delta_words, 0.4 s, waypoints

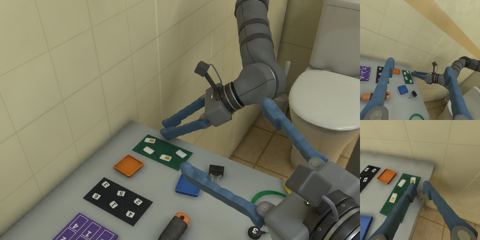R -32 541 636, -81 58 7, 9 0 100, 18. L 65 310 339, -52 7 85, 78 -36 51, 124. Camera 568, -1 63 78, 100 1 0

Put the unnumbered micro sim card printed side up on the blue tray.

R right 1 down 5 near 1 ccw 5 close 6 L right 0
